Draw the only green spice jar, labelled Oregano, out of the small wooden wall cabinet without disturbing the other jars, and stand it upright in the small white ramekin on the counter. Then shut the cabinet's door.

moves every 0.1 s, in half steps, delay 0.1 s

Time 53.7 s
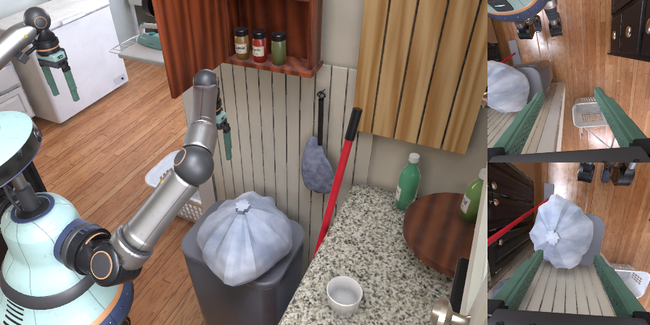C538 R468684498500600501413500549080e464640428 L354648534500600500413500549080e307622492

hold
R500494500 L500494500
R500482500e500482500 L500482500e500482500
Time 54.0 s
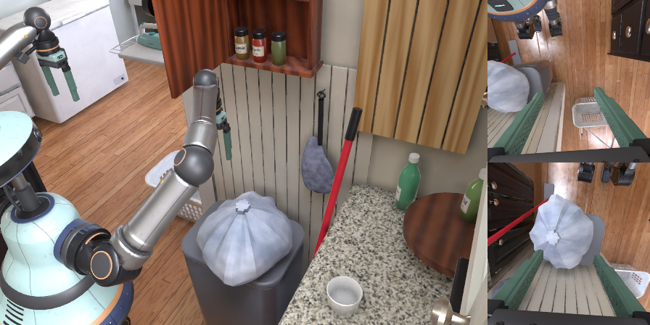C538 R468684497500600501413500549080e464640428 L354647534500600500413500549080e307622492

R500466500e500464500 L500466500e498464499
R500454500e500456500 L500454500e502456501
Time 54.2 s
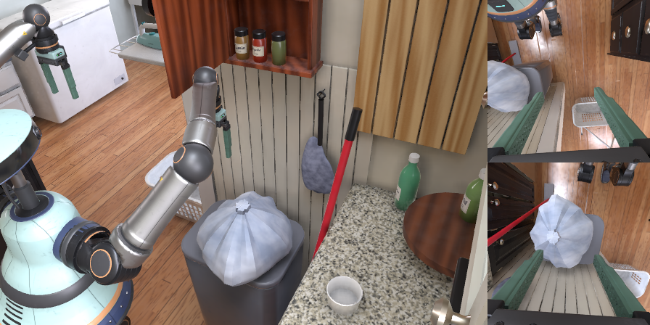C538 R468680498501600501413500549080e464636428 L354643534500600500413500549080e307618492

R500448500e497456501 L500448500e508454494
R500454500e497458501 L500454500e505458497
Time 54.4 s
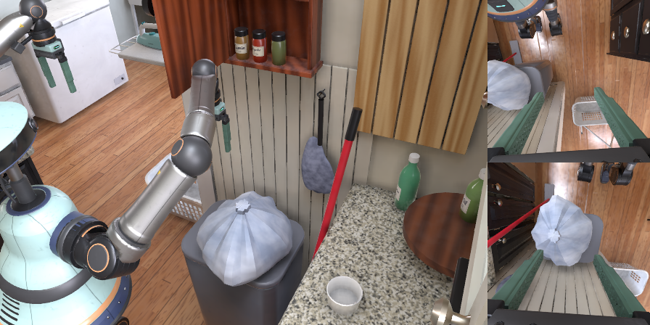C538 R468675498500600501413500549080e464634428 L354639534500600500413500549080e307616492

R500460500e500460500 L500458500e501460498
R500462500e500460500 L500462500e497460503
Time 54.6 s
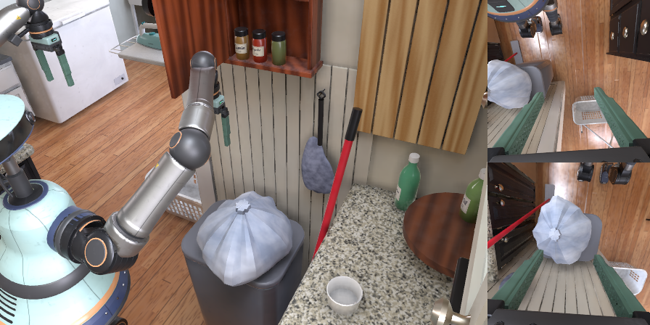C538 R468669498500600501413500549080e464627428 L354633533500600500413500549080e308609492

R500472500e503462497 L500472500e491462503
R500488500e505478497 Le491478503
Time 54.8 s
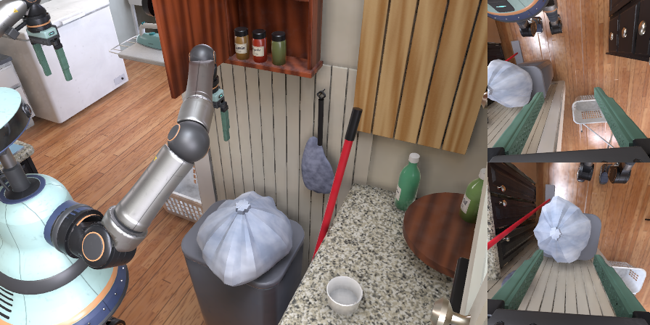C538 R468666498501600501413500549080e464622428 L354629533500600500413500549080e307604492

hold
L500500500
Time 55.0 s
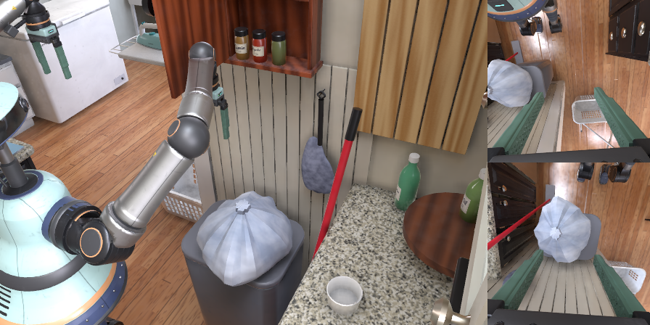C538 R468666498500600501413500549080e465622428 L354629534500600500413500549080e306603492

hold
hold
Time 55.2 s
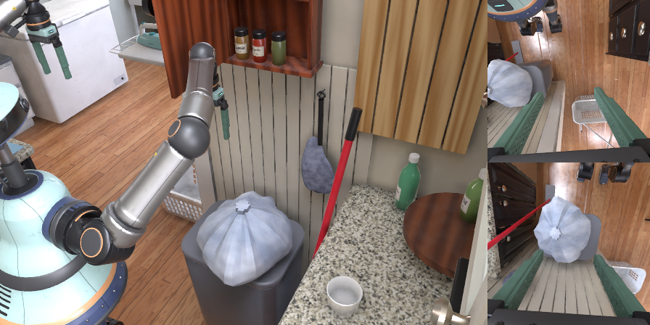C538 R468666498500600501413500549080e465622428 L354629534500600500413500549080e306604492

R506496500503500497472
R515492499508500496500
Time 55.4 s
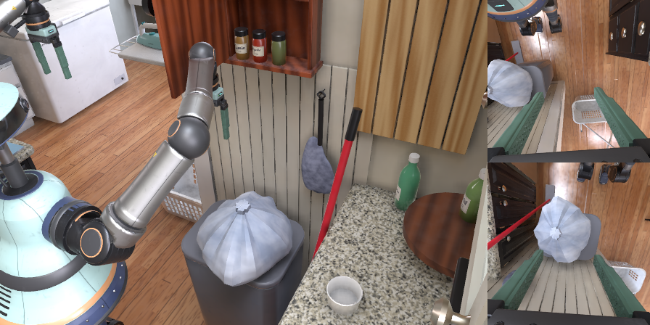C538 R468665498501600502413500549077e465622427 L354629534500600500413500549080e307604492

R528488497515500492500
R539482498521498488500
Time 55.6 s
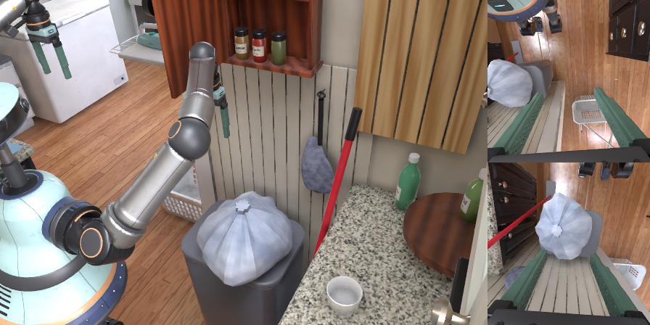C538 R471664497504600507413500549059e466621424 L354629534500600500413500549080e307604492

R549476499524498485500e526512454
R557472500529498482500
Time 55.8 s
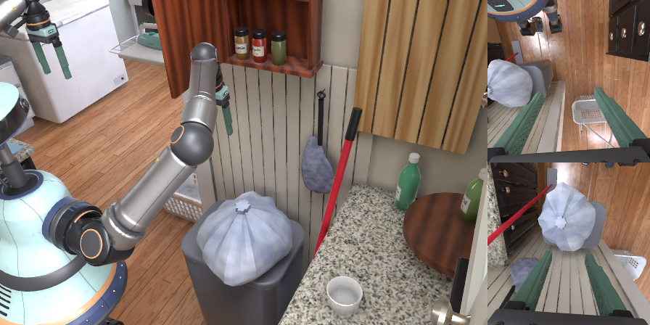C538 R476661497509598516413500549052e469622419 L354629533500600500413500549080e307604492

R560472503529498482500
R557468506529498482500e524522460
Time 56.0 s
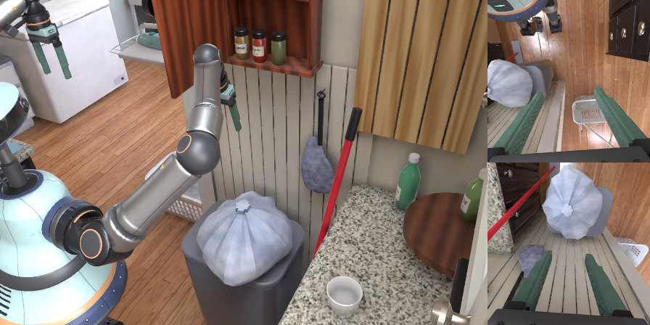C538 R483658498516595528412501548052e471624413 L354629533500600500413500549080e306603492

R555464512532500481500e523524463
R558462517532500481500
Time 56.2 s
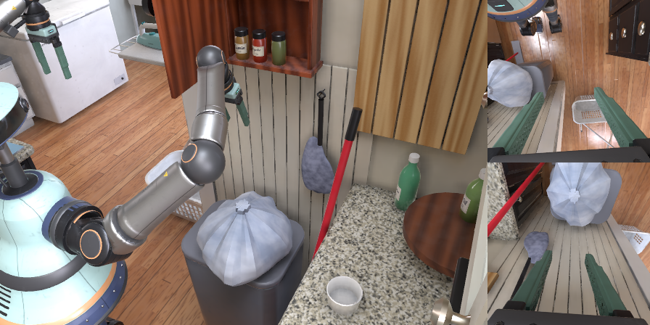C538 R489654499522589539412501548052e474627409 L354629534500600500413500549080e307604492

R554458522529500482500
R550458527529500482500
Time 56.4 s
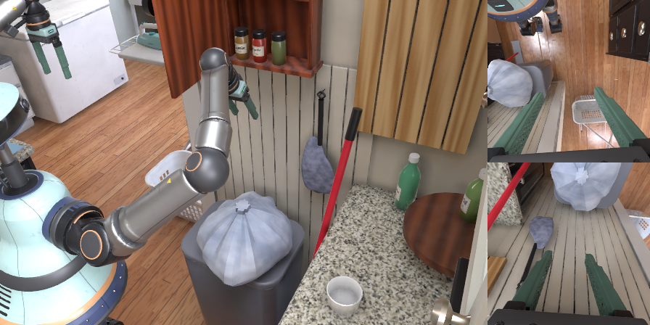C538 R495650501528583548412501548052e475628407 L354629533500600500413500549080e307604492

R545456536532500481500
R542454544532500481500
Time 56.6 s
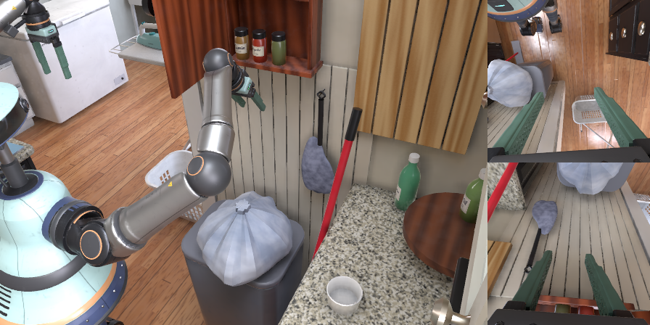C538 R499646504532577555412502548052e475629406 L354629534500600500413500549080e307604492

R535452552531500483500
R528450556531500483500
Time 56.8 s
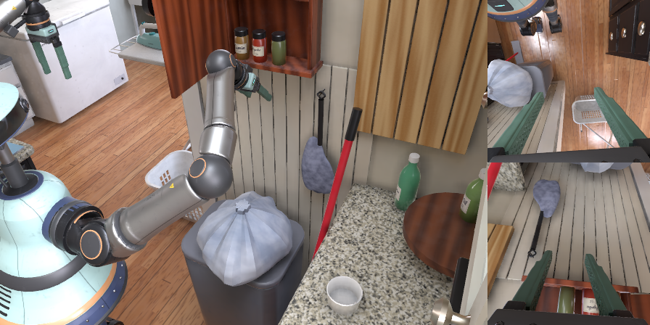C538 R504641509537567564413502548052e476630405 L354629533500600500413500549080e307604492

R523450558531500483500
R523448556533502484500e497496516
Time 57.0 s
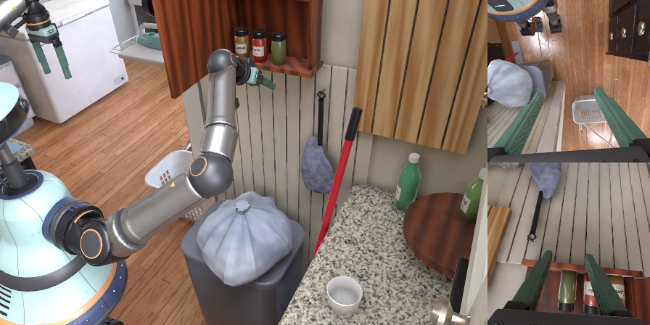C538 R507634517542554573413502549052e476630408 L354629534500600500413500549080e307604492

R523450550530502485500
R521456539525500487500
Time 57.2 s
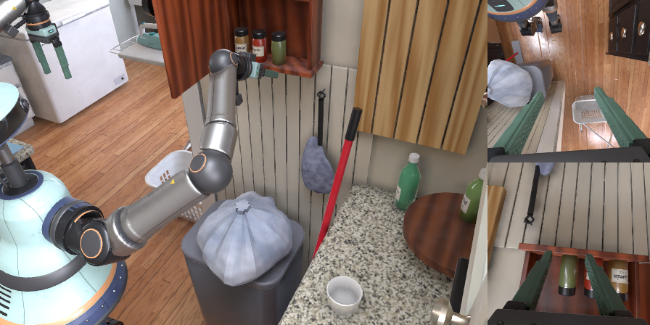C538 R509629521544545577413501549052e476630409 L354629534500600500413500549080e307604492

R517468525518500491500
R513480511510500495500
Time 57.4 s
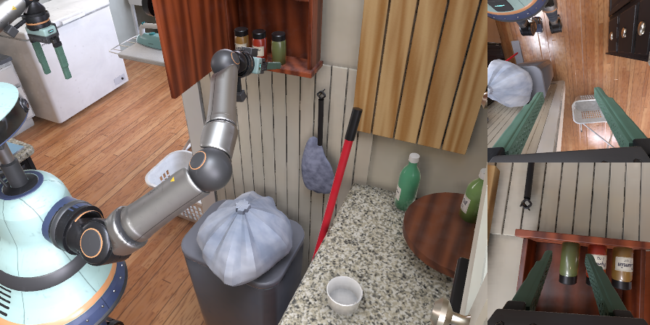C538 R511624525546536581413500549052e476630411 L354629534500600500413500549080e307604492

R507490504
hold
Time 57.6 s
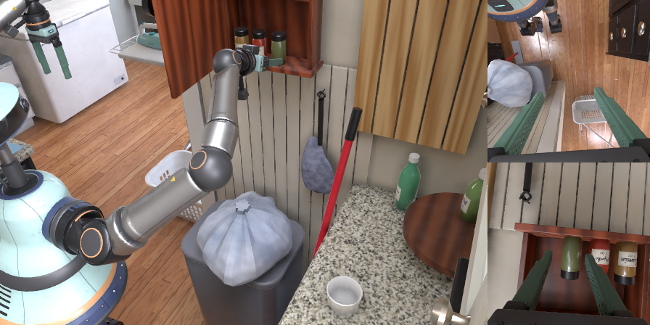C538 R512623526547534582413500549052e476630411 L354629533500600500413500549080e307604492

R500500500
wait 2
R499494502
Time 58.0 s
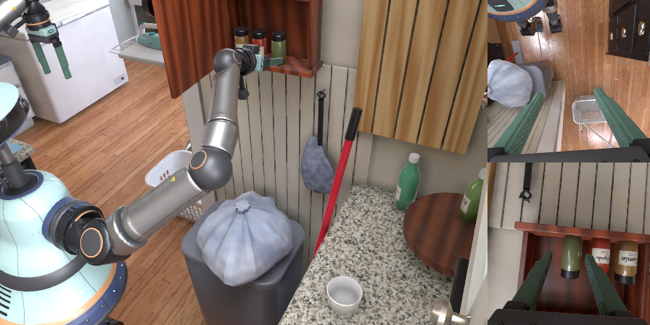C538 R512623526547534582413500549052e476630411 L354629534500600500413500549080e307604492

R499486508
R501480517
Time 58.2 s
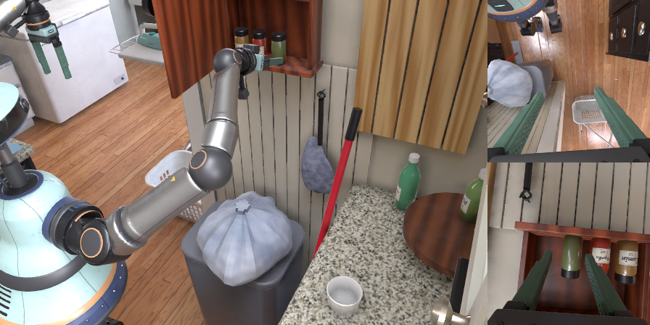C538 R512622526546534582413500549052e475629413 L354629533500600500413500549080e307604492

R506478525
R515480537
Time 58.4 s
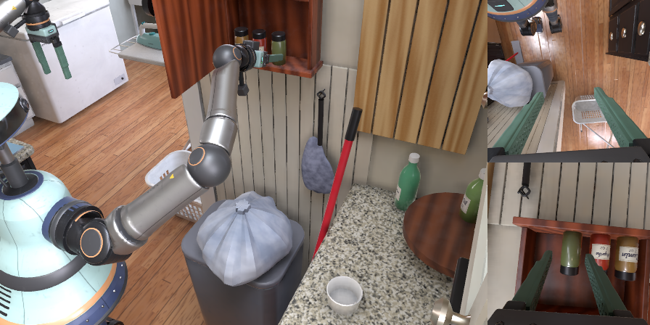C538 R512620528546534582413500549052e475629414 L354629533500600500413500549080e307604492

R521486545
R526494549503500499500
